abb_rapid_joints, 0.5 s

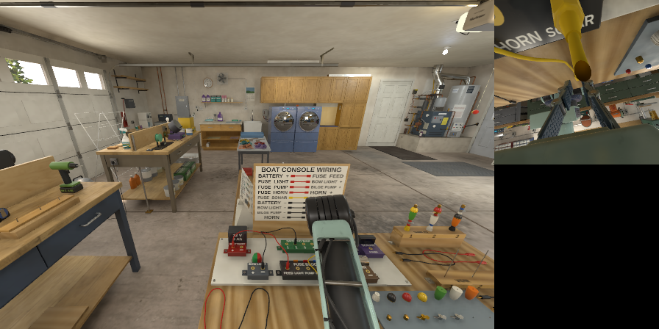R joints 6 60 -18 73 -1 94 -22, 406 -175 48, -75 -1 -67, 1 -100 0, 24. Torso joints 326. Base. Camera 13 136 683, 94 1 -34, 1 -100 0
MoveAbsJ [6.1,59.8,-17.9,72.9,-1.1,94.5,-22.2], vmax, fine, tool0;
g_MoveTo 23.5;
Set_torso [325.5];
Set_base [0.0,0.0,0.0];

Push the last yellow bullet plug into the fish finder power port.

MoveAbsJ [6.2,58.5,-18.0,80.8,-1.2,88.0,-22.0], vmax, fine, tool0;
